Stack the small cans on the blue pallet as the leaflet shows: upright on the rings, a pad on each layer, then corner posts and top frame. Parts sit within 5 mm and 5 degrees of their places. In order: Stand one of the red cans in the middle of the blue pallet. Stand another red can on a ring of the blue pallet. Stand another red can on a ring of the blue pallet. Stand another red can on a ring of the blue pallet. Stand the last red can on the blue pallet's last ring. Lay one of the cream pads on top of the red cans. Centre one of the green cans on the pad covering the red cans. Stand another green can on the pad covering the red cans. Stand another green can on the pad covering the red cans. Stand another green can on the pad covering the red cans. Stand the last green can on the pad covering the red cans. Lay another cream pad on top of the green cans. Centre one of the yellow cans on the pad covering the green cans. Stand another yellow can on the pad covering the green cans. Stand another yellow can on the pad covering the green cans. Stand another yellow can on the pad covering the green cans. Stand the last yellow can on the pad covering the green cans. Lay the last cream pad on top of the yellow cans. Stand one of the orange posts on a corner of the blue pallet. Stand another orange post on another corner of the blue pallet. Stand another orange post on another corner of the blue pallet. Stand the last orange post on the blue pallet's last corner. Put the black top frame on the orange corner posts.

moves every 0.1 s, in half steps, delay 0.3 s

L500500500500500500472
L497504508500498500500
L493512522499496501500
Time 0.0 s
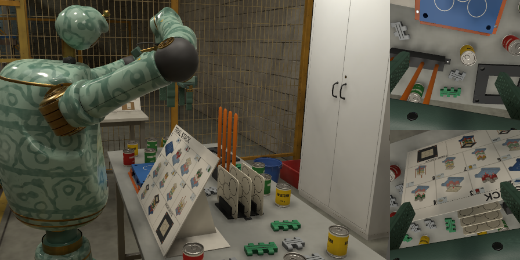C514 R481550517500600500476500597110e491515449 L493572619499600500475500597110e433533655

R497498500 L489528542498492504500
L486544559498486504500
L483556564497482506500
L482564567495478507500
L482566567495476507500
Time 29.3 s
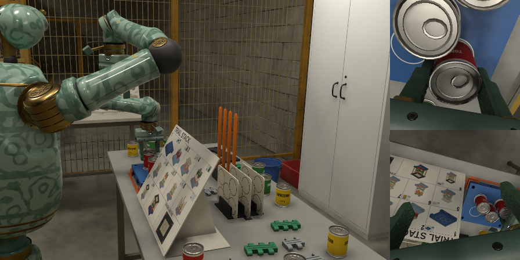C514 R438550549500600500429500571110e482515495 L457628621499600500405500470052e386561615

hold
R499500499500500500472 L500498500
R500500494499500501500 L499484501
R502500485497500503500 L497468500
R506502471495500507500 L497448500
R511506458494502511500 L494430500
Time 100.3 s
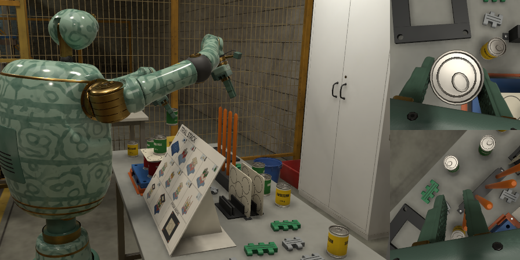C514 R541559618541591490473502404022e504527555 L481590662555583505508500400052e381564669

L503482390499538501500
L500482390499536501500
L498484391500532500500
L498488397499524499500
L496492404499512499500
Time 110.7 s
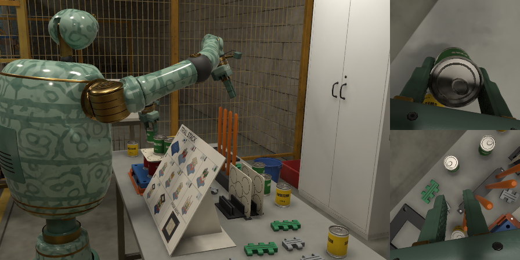C514 R541559618541591490473502404022e504527555 L452622709515598515570500429052e378565670

R499498499 L507436415499498501500
L509446408
L511454404
L511458401
L509464400499498499500
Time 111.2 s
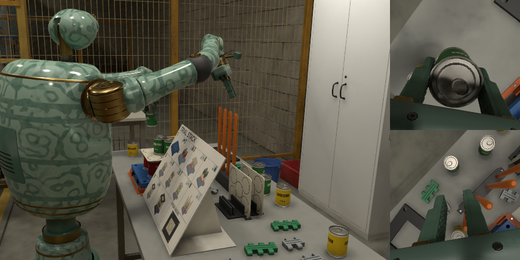C514 R541559618541591490473502404022e504527555 L453599694515598515571500430052e374555672

L511468399
L512472397
L512474394
L512476394499498501500
L511480396
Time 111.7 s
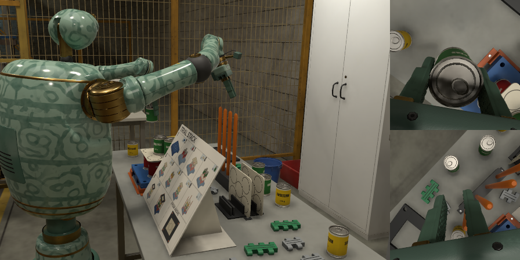C514 R541559618541591490473502404022e504527555 L456589667515598515572500431052e377546672

L511482393
L511486393
L512488394500498500500
L512490394
L514494396
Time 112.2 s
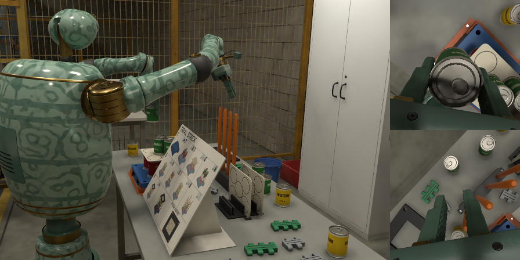C514 R541559618541591490473502404022e504527555 L459583639514598515573500431052e389537667

L511500399
L511504404
L508508425
L505514455
L502514479
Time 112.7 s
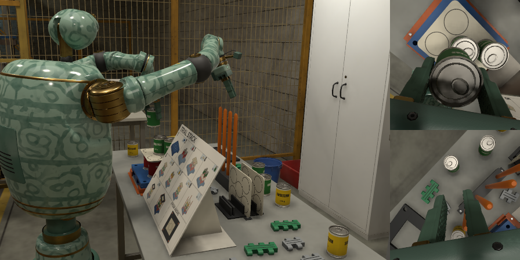C514 R541559618541591490473502404022e504527555 L462582610513598516573501432052e405528654

hold
hold
L499498499
hold
L499506499
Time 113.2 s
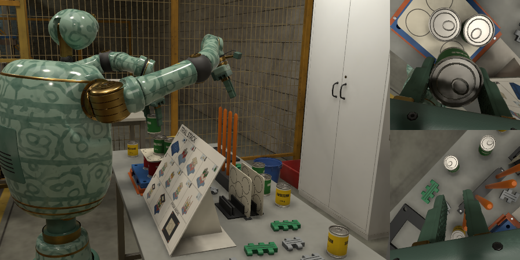C514 R541559618541591491473502404022e504527555 L464585599514598515573500432052e412528647

L499520499
L499538499
L499554499
L500556500
L499548501
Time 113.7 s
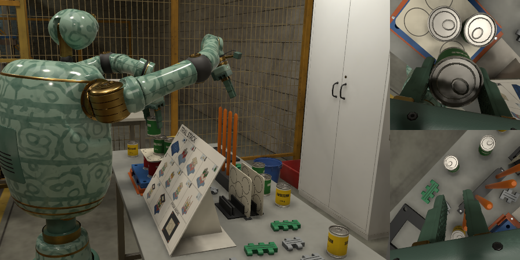C514 R541559618541591491473502404022e504527555 L464588599514598515573501432052e412529647

L497540500
L499536499
L499530499
L499528499
L499524499
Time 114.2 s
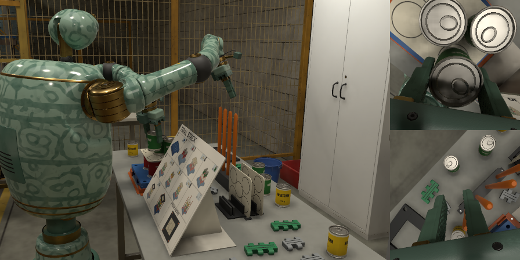C514 R541559618541591491473502404022e504527555 L464602599514598515573500432052e414539648

L499518499
L500510500
hold
hold
L497500500500498500514
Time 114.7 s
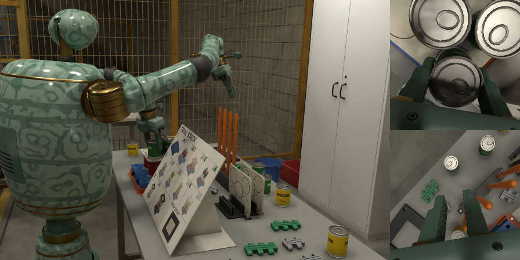C514 R541559618541591491473502404022e504527555 L464609599514598515573500432052e414545648

hold
hold
hold
L500496500
L500480500
L499460499
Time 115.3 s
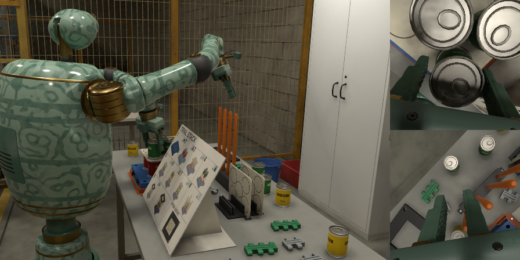C514 R541559618541591491473502404022e504527555 L464610599513598515574500432066e414545648

L499438499e496460498
L499424499e494452497
L499436499
L499460499
L500480500
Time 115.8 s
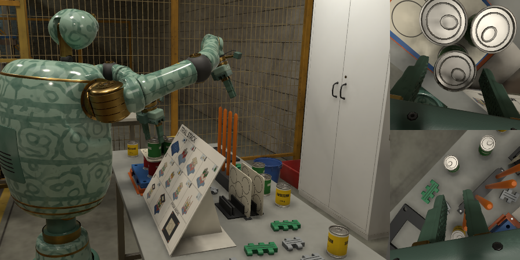C514 R541559618541591491473502404022e504527555 L464599599514598515574500432066e413539648

hold
hold
hold
R499494499 L499494499
R499482499e496490501 L499484499e496474496
R499468499e491480505 L499470499e490452492
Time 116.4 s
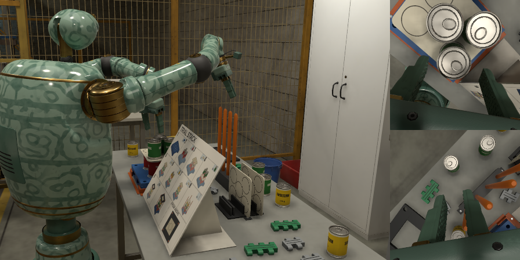C514 R541559618541591491473502404022e504527555 L464591599513598515574500432066e412532648

R497456497e487472506 L497456497501500499500e492442491
R496450498e485466508 L497450497e489442491
R499452499e486464505 L500454500e490446492
R500456500e486464505 L500456500e490450495
R500458500e487464506 L500456500e490452495
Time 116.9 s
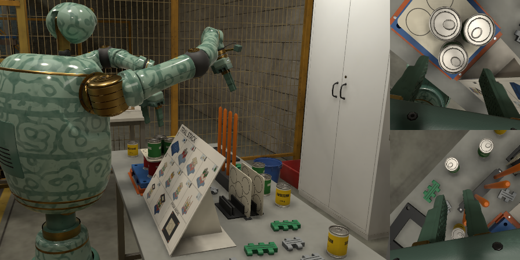C514 R541551618541591491473502404022e502523556 L464583598514598516574501432066e411523646

R499456499e487464506 L500456500e490452495
R499462499e488468505 L499462499e493460495
R500470500e491474505 L499468499e494466497
R500466500e490472507 L500466500e494462497
R499464501e488470508 L500464500e494460497
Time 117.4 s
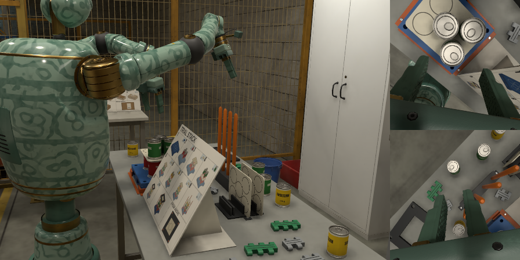C514 R541538618541591491473502404022e498513558 L464571599514598516574500432066e409509644

R497466500e488472508 L499466499e496462498
R500472500e491476505 L499472499e496466498
Re497492506 L500486500e499480499
Le499492501
hold
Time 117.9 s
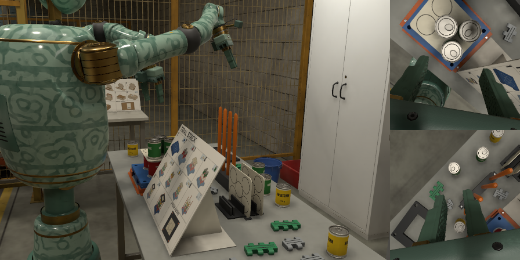C514 R541529618541591490473502404022e495505559 L464562599514598516574500432066e407498643

hold
hold
hold
B500500503
B499498511
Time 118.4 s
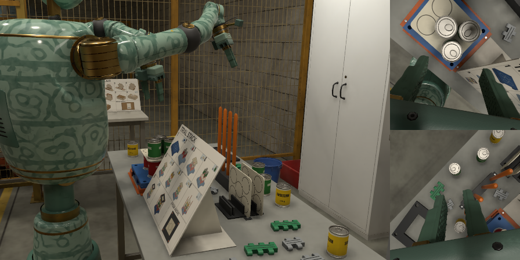C514 R541529618541591491473502404022e495504560 L464561599514598516574500432066e407496642

B498497521
B498496531
L497498500 B497494541
B497492549
B496491558
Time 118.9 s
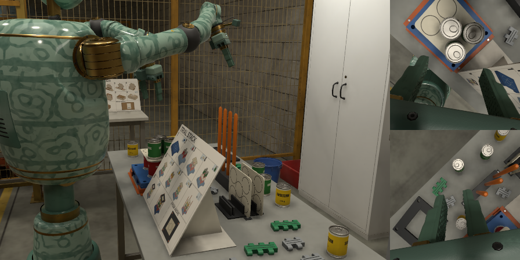C514 R538529624541591493477502403022e494504563 L462561601513598516577501436066e404496642

B495490564
B495489569
B496489573
B495488577
B495488577
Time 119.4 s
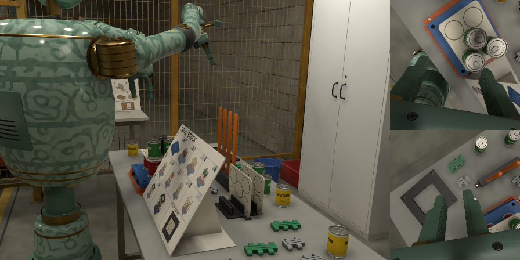C514 R520529650542591501499502400022e490504579 L450561611509598519589501454066e386496639

B495489577
B495489575
B495489571
B496490567
B496491561
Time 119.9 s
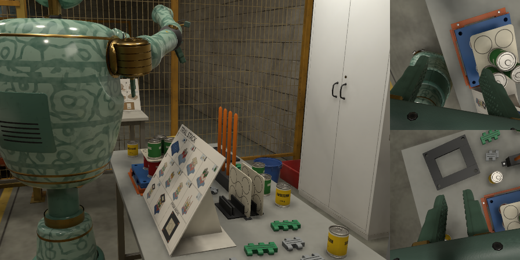C514 R486529677540591514528502404022e479504601 L431561619503598521598500482066e362496628

B496491554
B497493545
B498495536
B498496527
L500500500499500499500 B499497516
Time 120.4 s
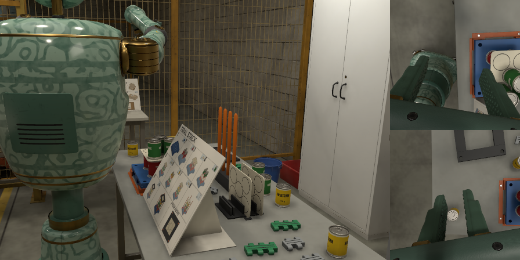C514 R454529691535591523550502413022e465504616 L414561622498598521600500506066e345496613

hold
hold
hold
R499498499
hold
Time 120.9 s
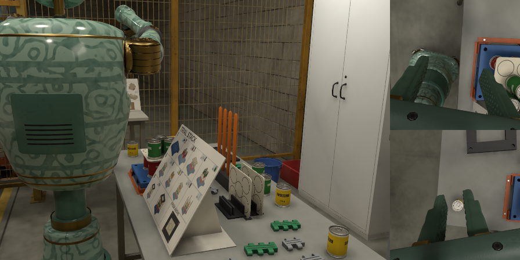C514 R445529694534591525556502417022e459504620 L410561622498598520599500513066e339496607

hold
R503500497500500500540
R518500490500502500540
R535504479500504503540
R558510469498506504524e591510493
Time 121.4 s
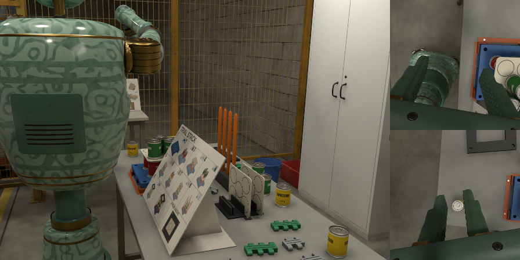C514 R445529694534591525556502417022e459504620 L410561622498598520599500513066e339496607

R578518462498508504500e610506484 Le500496500
R590526456498508507500
R590534456495510507500
R589536458495512507500
R586540458497512508500
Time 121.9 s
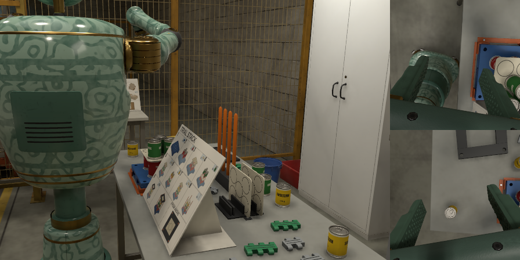C514 R459532687532592524552504415082e478506619 L410561622498598520599500513066e339495607

R586540458497512508500
R587544456497512508500
R586546458497512508500
R583546457497512508500
R580546457497512508500
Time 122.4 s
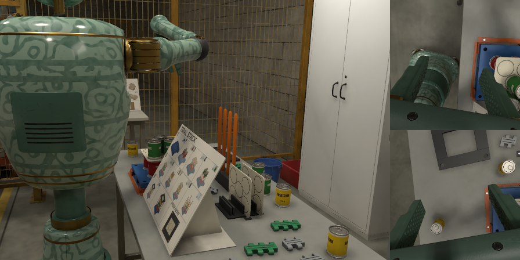C514 R484543675528594518542505409082e504513609 L410561622498598520599500513066e339495607

R580548457497514508500
R579550456497514508500
R577550454497512508500e543524443
R576552456497512508500e538522441
R575552454497514508500e533516444
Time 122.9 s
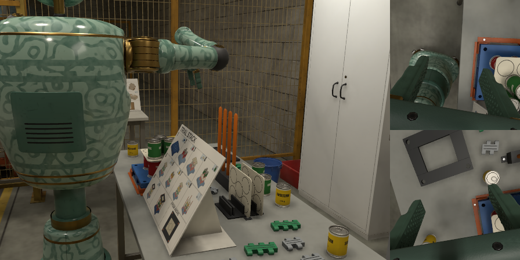C514 R507556664522597513530506405082e522520594 L410561622498598520599500513066e339495607

R573552453497514508500e530504443
R573554453498512507500e527500443
R572554451498512507500
R572556451498512507500
R569556451500512508500
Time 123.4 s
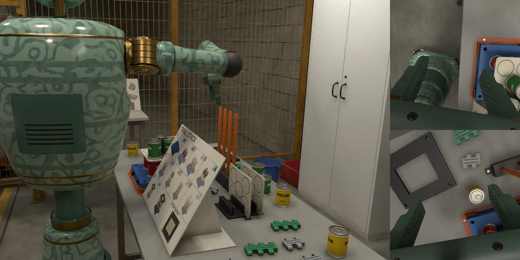C514 R528572652515598508518505402082e532525578 L410561622498598520599500513066e339496607

R568556450500512508500
R568558447497512508500
R565558447497512508500
R564558448498512507500
R562560447498512504500
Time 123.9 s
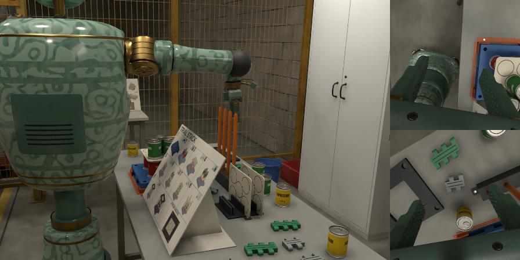C514 R548588639509599505506505400082e537523565 L410561622498598520599500513066e339496607

R559562446498510504500
R557564446500510506500
R549564450500508506500
R542562457498506504500
R526550472499506501500
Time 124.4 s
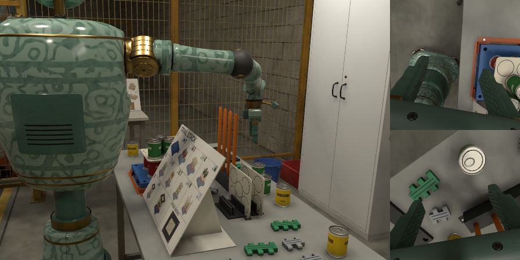C514 R566606624503600503495503400082e538524560 L410561622498598520599500513066e339496607

R511534488
R503516494500500500500
hold
hold
hold
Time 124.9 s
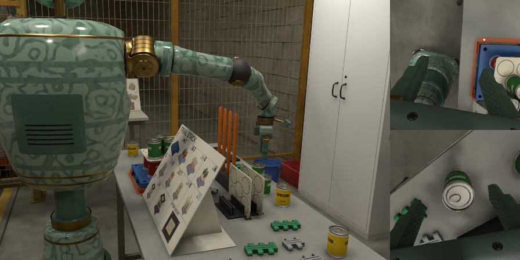C514 R574619616500600502490502401082e537530563 L410561622498598520599500513066e339496607

hold
hold
R499498501
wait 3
R492512500
R482526500500502500500
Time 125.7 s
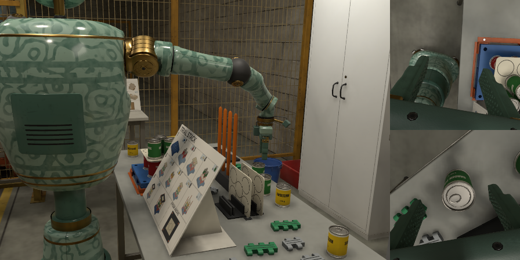C514 R574619616500600502490502400082e537530563 L410561622498598520599500513066e339496607

R477538499
R482544498
R489542499
R497534500
R499530501
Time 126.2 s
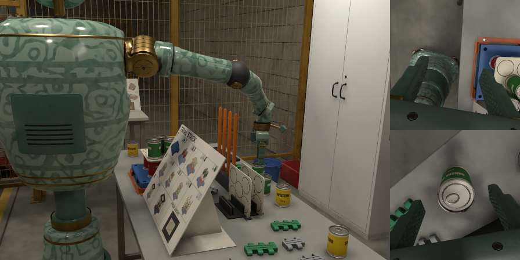C514 R570626617500600502489502401082e537532564 L410561622498598520599500513066e339496607

R500528500
R499522499
R499516499
hold
hold
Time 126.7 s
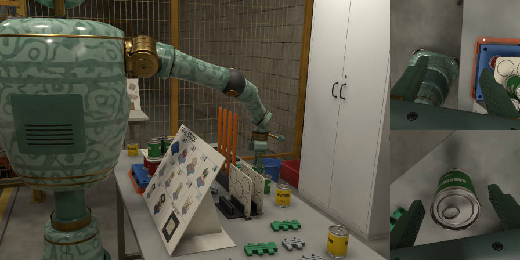C514 R570636617500600502489502401082e534540567 L410561622498598520599500513066e339496607

hold
R500500500500500500460
R500500500500500500460
R500498500500500500467
hold
R500486500
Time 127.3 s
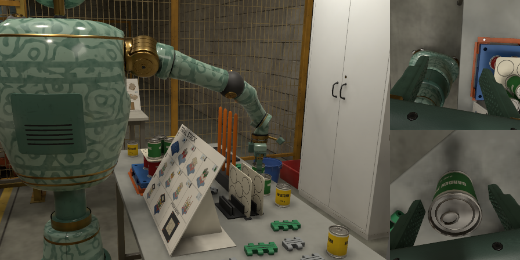C514 R570637617500600502489502401074e533542568 L410561622498598520599500513066e339496607

R499468499
R499442499
R500414500
R497400503500498500500
R492398510499494501500
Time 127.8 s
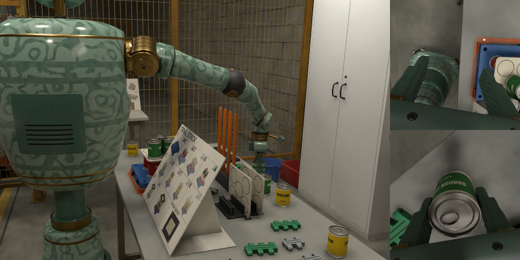C514 R570634617500600502489502401052e534539567 L410561622498598520599500513066e339496607

R482408527500490503500
R465422553501486501500
R450436570500480500500
R440448573499478501500
R430456571500478500500
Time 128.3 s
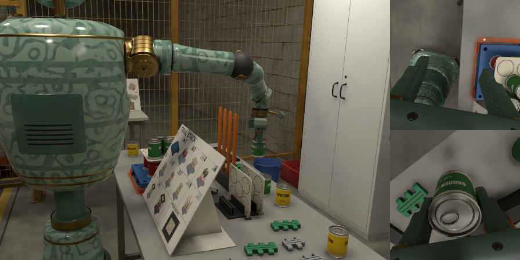C514 R568609620500600502494502400052e539524559 L410561622498598520599500513066e339496607

R424460568500478500500e487506542
R418462561501476501500e487506542
R409464555501474501500e485510537
R406470542500476500500e487506533
R403468533500476500500e487504530
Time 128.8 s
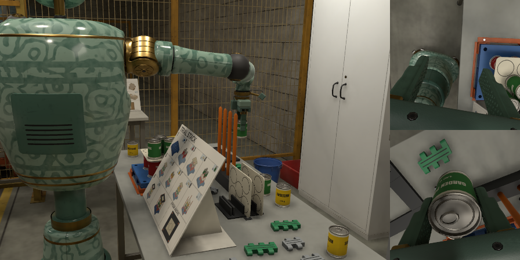C514 R550595639499600501514501401052e536527568 L410561622497598520599500513066e339496607

R398468522500474500500
R396472510500474500500
R395474498500474503500
R395476485500474503500
R396478475499476501500
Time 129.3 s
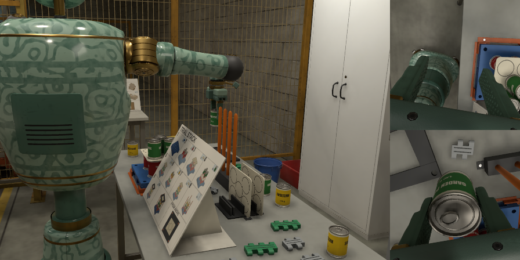C514 R524586650500600501538502407052e533528577 L410561622497598520599500513066e339496607

R399480462499476501500
R403484453499478501500
R407490444499480501500
R414498440499480501500
R424508439499482501500
